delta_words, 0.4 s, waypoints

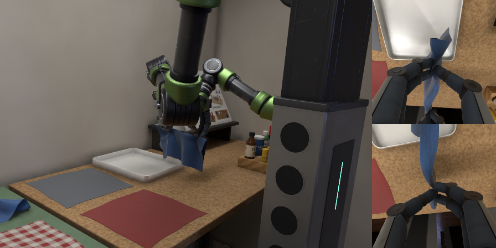R 59 254 1145, 1 100 0, 63 -1 78, 0, tips 0 -4 141, 12 8 144, -12 8 144. L -52 254 1234, -1 100 -2, 63 2 77, 0, tips 0 6 143, 12 -7 145, -12 -9 145. Base. Camera 1226, 1 19 98, 100 -6 0

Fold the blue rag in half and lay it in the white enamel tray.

R left 40 away 50 tipaway 1 cw 2t500511494i500489495m500490496 L left 40 away 50 tipaway 1 cw 2t500485492i500512495m500513495 B500499500
